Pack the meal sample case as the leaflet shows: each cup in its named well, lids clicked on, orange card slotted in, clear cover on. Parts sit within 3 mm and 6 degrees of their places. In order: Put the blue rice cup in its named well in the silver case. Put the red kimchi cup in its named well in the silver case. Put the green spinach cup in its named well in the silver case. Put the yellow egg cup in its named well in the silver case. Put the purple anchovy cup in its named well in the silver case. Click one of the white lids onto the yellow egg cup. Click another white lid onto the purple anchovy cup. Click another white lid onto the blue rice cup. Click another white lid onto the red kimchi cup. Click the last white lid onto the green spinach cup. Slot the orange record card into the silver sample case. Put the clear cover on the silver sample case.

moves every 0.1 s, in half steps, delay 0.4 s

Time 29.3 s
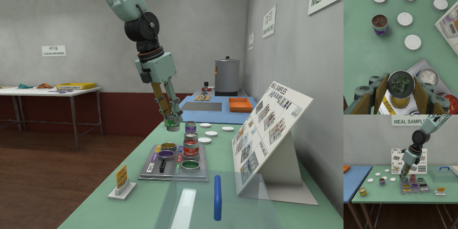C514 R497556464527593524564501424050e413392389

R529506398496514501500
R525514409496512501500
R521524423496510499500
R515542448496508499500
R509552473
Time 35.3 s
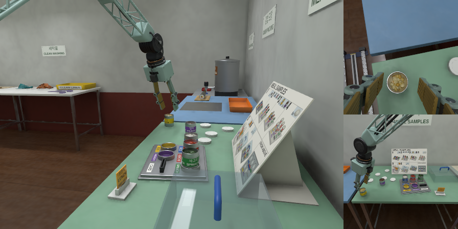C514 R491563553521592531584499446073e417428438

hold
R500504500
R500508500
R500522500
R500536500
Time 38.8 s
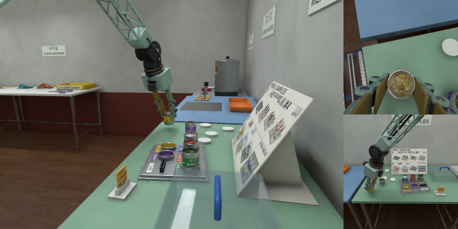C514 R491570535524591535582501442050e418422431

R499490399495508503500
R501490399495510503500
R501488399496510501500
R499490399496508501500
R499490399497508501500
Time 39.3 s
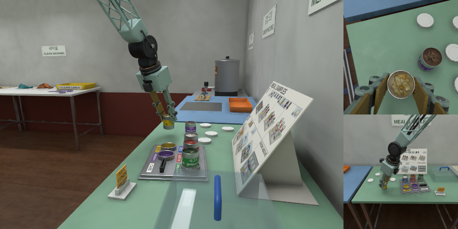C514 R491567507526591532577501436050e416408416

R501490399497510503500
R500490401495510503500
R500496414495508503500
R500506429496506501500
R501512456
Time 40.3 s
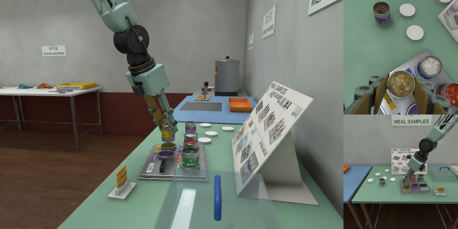C514 R491565461530591528568500426050e414393390

R500502500
R500506500
R500512500501500498500
R498516499
R498522499
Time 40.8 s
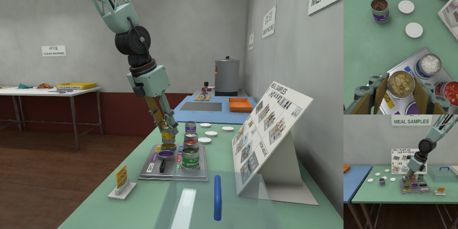C514 R491566460529592527568500426050e414394390

R500526500
R499522502
R500514500
R500506500
hold
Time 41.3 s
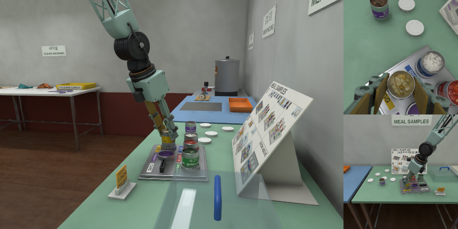C514 R491571460530591527568500426050e416395392

hold
R500502500500500500510
hold
hold
hold
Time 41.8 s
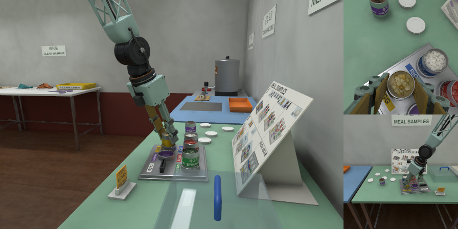C514 R491574460530591527567500426050e418397394

R500492500
R500480500
R500460500
R501438503
R506434513
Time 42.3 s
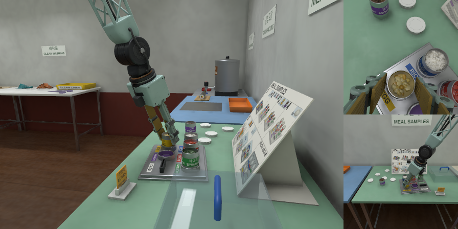C514 R491574460530591527567500426060e418397394

R515444530499498502500
R526470555499498502513
R537490575499496502500
R543504588497496501500
R546510591499496502500
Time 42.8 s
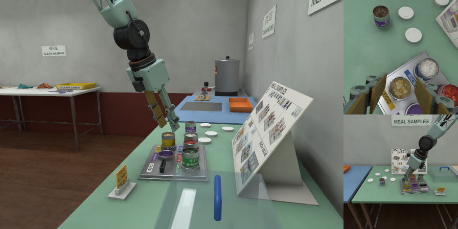C514 R492560462530591527568500426060e412392389

R543508594502496501500
R546508593503494499500
R546510593501494498500
R546510593503496499500
R543514588503496499500
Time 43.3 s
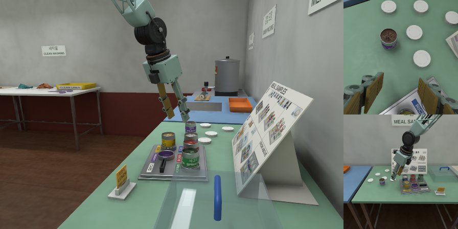C514 R501558481527593526570500428073e417399399

R537518575
R526520555505496497500
R515520530505498497500
R507514511
hold
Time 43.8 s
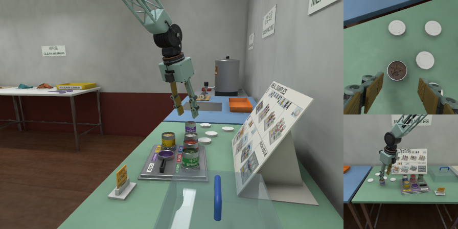C514 R514561508524594525573500432073e427414414

R500500500
hold
hold
R500506500
R500514500
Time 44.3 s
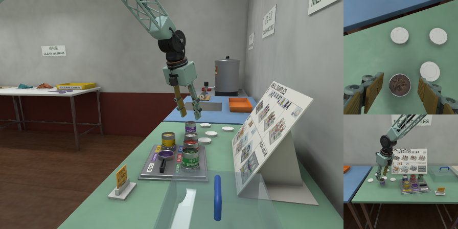C514 R517565514524594526574500432073e430420420

R500530500
R500542500
R500548500
R500544500
R500528500
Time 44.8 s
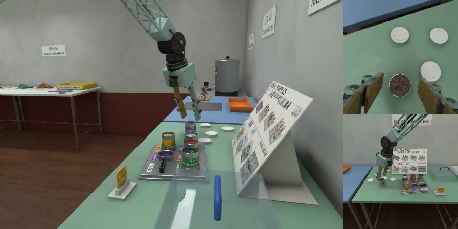C514 R517566514524593527574500432073e431421420

R500514500
hold
R500502500
hold
R500500500500500500460
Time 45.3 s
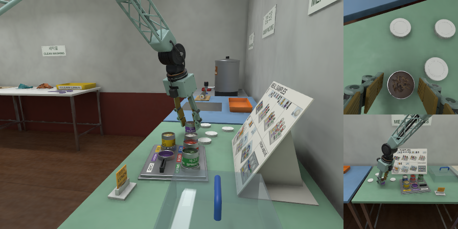C514 R517577514524593527574500432074e434425423

R500500500500500500460
R500500500500500500460
R500500500500500500460
R500502500500500500490
R500502500500500500490
R500502500500500500490
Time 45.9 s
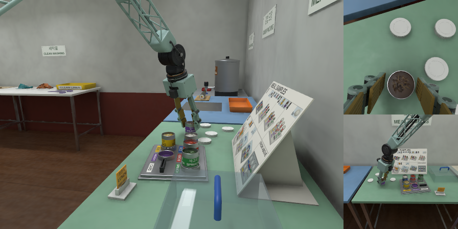C514 R517578514524593527574500432066e434426423

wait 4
R499490496
R497476491
R490456474
R483444457498504499500
R475440435
R470444423497506501500
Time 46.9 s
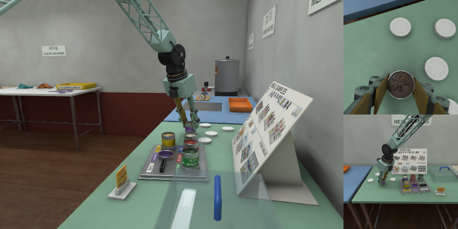C514 R517577514524593527574500432050e434425423

R470448417499506504500
R468448418497506503500
R468450416497506503500
R468452416497506503500
R467466414497506503500
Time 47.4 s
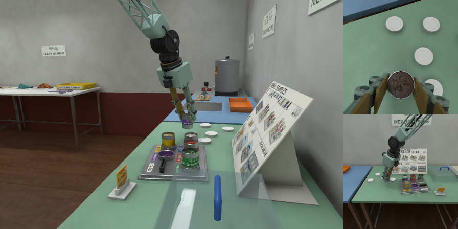C514 R512564500527593527572500430050e426411411

R464482411495506503500
R465496407495506503500
R463506406497506503500
R464512404497506503500
R464514404497506503500
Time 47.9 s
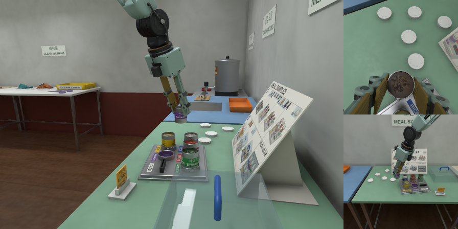C514 R503551477527592526568501426050e415395394

R468520416495506503500
R473530433495506503500
R483544457
R490554478
R499548491
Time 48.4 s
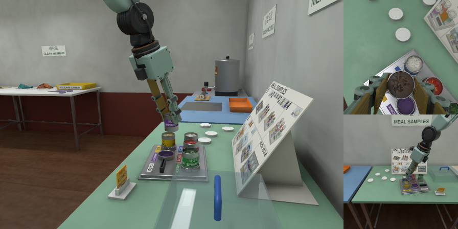C514 R493553451529592525564501423050e408387380

R501530498
R498514499
R500504500
hold
hold
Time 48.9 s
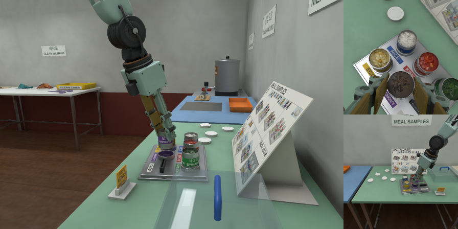C514 R489564441528593522562500421050e412388380

R500502500
R500506500
R500512500503500499500
R498518499
R498524499
